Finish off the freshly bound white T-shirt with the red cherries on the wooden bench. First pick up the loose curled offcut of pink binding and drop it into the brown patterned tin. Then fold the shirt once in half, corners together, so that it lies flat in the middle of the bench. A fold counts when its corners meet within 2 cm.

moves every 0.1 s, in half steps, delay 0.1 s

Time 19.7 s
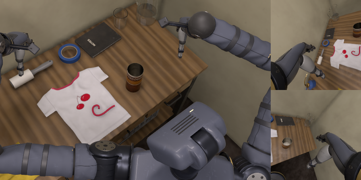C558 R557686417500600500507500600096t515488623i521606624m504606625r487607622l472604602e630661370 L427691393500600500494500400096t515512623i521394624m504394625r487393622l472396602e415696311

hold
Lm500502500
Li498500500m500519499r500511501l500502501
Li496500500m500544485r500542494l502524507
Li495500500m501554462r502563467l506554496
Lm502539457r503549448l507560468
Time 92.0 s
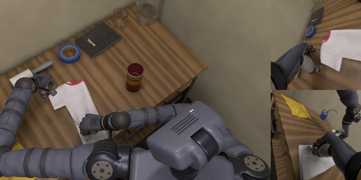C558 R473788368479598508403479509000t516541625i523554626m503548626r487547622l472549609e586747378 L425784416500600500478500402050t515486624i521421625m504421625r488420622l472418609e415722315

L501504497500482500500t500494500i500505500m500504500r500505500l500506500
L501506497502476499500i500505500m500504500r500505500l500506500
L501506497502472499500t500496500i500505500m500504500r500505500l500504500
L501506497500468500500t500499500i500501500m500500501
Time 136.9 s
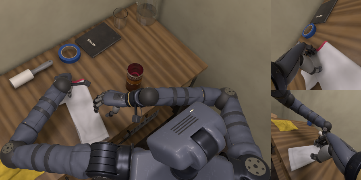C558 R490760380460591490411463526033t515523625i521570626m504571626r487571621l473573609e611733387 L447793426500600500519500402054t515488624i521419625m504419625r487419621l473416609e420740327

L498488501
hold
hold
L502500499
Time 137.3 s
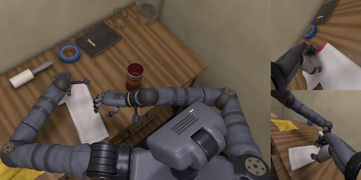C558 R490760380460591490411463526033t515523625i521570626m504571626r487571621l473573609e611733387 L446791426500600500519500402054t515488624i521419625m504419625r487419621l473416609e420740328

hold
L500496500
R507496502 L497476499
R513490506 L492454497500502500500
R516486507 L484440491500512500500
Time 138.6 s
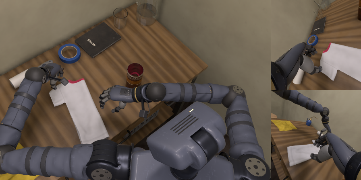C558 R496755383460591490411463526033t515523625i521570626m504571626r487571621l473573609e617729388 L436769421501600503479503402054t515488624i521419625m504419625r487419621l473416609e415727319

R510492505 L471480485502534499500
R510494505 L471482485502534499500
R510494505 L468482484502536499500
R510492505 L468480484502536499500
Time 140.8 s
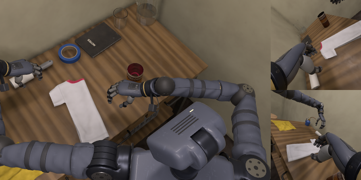C558 R503750387460591490411463526033t515523625i521570626m504571626r487571621l473573609e624725388 L414755410507600506419509441054t515488624i521419625m504419625r487419621l473416609e415720323

done
